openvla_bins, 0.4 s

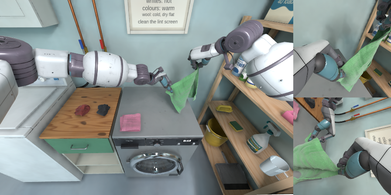R 283 -179 639, 27 23 93, -88 -35 34, 0, tips 20 49 154, 32 66 156, 6 68 153. L 157 -53 730, 67 65 37, -20 64 -74, 0, tips 19 -49 154, 31 -64 155, 5 -63 154. Base. Head 0 40. Camera 1518, 0 -76 -64

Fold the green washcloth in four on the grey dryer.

141 129 134 110 140 155 0 128 128 128 128 128 128 128 128 128 126 116 126 134 112 145 0 128 128 128 128 128 128 128 128 128 128 128 128 128 128
